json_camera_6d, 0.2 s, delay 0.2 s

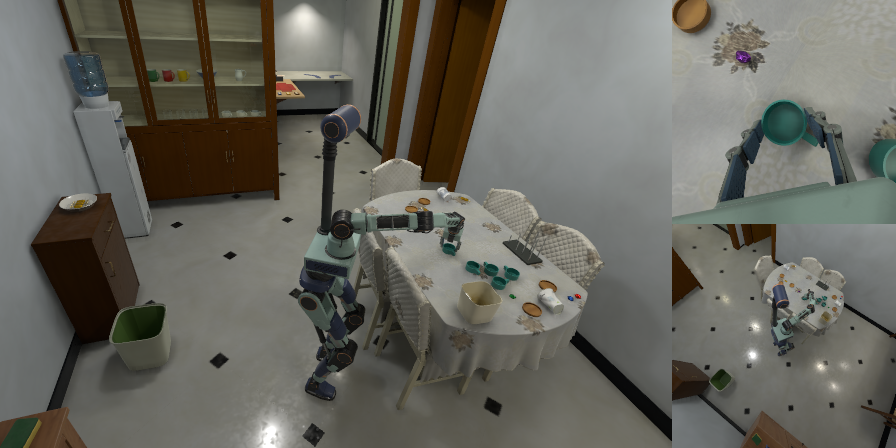R 667 132 2091, 14 55 82, 89 29 -34, 71. Base. Camera 2031, 6 -83 -55
{"arm": {"position": [0.667, 0.132, 2.091], "rotation": [0.431, -0.781, 0.451, 0.892, 0.294, -0.343], "gripper": 0.071}, "base": [0.000, 0.000, 0.000]}

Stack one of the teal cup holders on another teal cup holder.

{"arm": {"position": [0.679, 0.111, 2.057], "rotation": [0.431, -0.781, 0.452, 0.892, 0.295, -0.343], "gripper": 0.064}, "base": [0.000, 0.000, 0.000]}
